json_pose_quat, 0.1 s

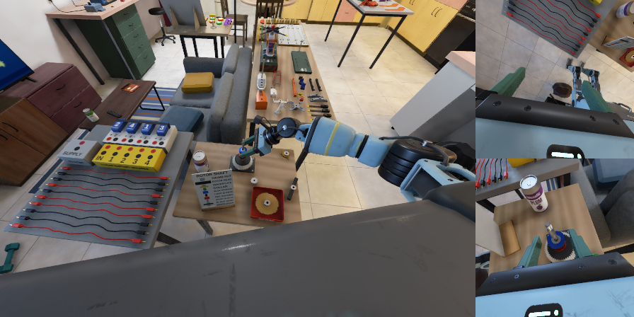R 578 -105 125, 21 71 -67, 96 -29 -1, 55. L 309 430 510, 0 0 -100, 0 -100 0, 110. Base. Head -9 55. Camera 171 -12 651, 56 -9 -82, -16 -99 0
{"right": {"position": [0.578, -0.105, 0.125], "rotation": [0.244, -0.734, -0.545, -0.323], "gripper": 0.055}, "left": {"position": [0.309, 0.430, 0.510], "rotation": [0.001, -1.000, 0.000, 0.002], "gripper": 0.110}, "base": [0.000, 0.000, 0.000], "head": [-0.164, 0.961]}

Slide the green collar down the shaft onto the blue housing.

{"right": {"position": [0.578, -0.108, 0.126], "gripper": 0.057}}
